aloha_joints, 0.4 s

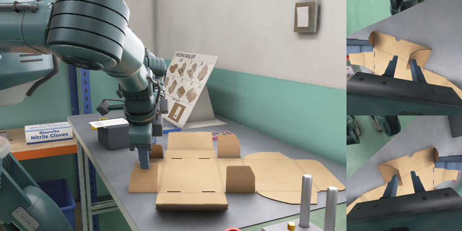R joints 91 31 -113 118 79 -44 91, 354 0 71, 2 44 -90, 2 90 44, 35. L joints 84 57 -105 122 89 -52 60, 359 133 70, -1 -42 -91, 3 91 -42, 35. Torso joints 340. Base. Camera 429 -825 358, -1 97 -22, 100 1 -1
[1.474, 1.001, -1.841, 2.137, 1.551, -0.913, 1.041, 0.32, 1.588, 0.541, -1.964, 2.065, 1.385, -0.771, 1.581, 0.32, 0.340, 0.000, 0.000, 0.000]

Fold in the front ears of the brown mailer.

[1.510, 1.023, -1.817, 2.139, 1.601, -0.963, 0.959, 0.32, 1.618, 0.582, -1.954, 2.098, 1.423, -0.793, 1.556, 0.29, 0.340, 0.000, 0.000, 0.000]
